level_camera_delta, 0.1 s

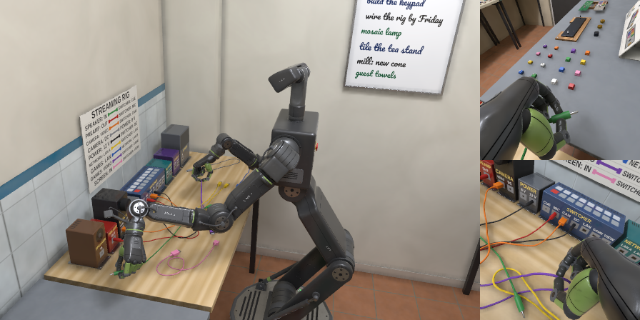R -148 920 1735, 0 94 -35, -100 2 3, 0, tips 18 36 106, 20 50 108, 6 45 64, -10 43 57, -22 42 51. L -362 934 1092, -41 88 -23, -50 -1 87, 0, tips 18 -34 106, 19 -54 108, 7 -45 63, -10 -43 56, -22 -41 51. Base. Camera 1826, 2 42 91, 100 -4 0

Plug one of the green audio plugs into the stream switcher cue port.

R500500500500500500500t500504498i501495497m500500500r500500500l500500500 L500500500500500500499t502482490i504519487m500501501r500501500l500500500 B500500500
